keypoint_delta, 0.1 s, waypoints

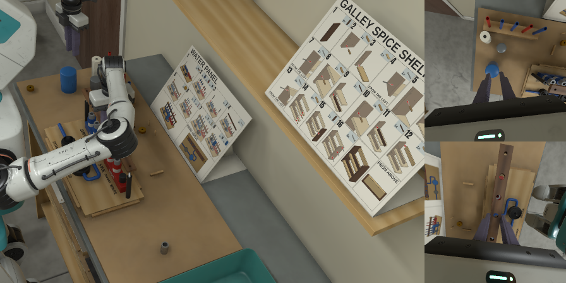R -132 1267 1299, 0 100 -1, -87 0 -48, 29. L -318 1249 1679, 0 100 0, 72 0 -69, 25. Base. Camera 1452, 11 69 71, 99 -15 0

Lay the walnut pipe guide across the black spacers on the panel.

R499505500475499486526500514 L500500501501500499502501499 B500500500
